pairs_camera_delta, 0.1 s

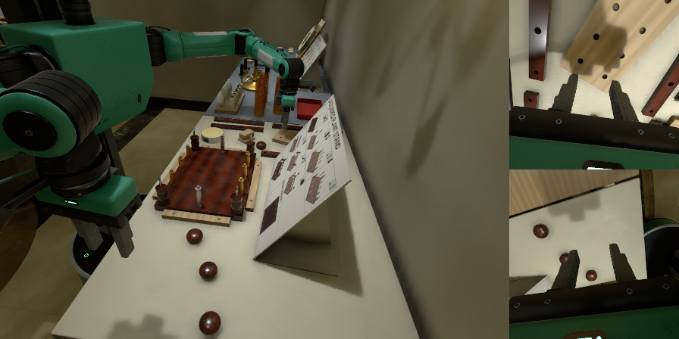R -216 111 383, -5 81 58, -98 -17 14, 43. L 118 -188 1030, -6 81 58, -2 58 -81, 45. Base. Camera 514, 5 -81 -58

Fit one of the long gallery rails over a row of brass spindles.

R: position x=+0 y=+0 z=+0 | L: position x=+40 y=-7 z=+30 rotation rx=-0.1 ry=+2.0 rz=+1.5 | base forward=+0 left=+0 turn_left=+0.0
